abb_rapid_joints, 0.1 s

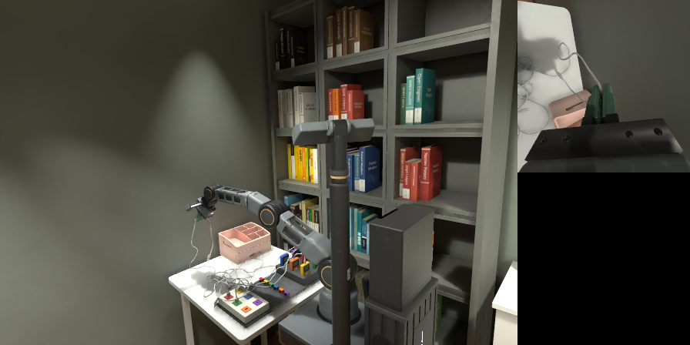R joints -11 51 36 0 53 -89, 767 136 294, 63 12 -77, 76 14 64, 3. Torso joints 400. Base. Camera -495 832 762, 74 -65 -18, -67 -74 -6
MoveAbsJ [-10.9,51.0,35.8,-0.3,53.4,-89.5], vmax, fine, tool0;
g_MoveTo 3.0;
Set_torso [399.9];
Set_base [0.0,0.0,0.0];

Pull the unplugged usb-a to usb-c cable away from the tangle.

MoveAbsJ [-11.0,51.1,35.7,-0.4,53.5,-89.5], vmax, fine, tool0;
g_MoveTo 0.7;
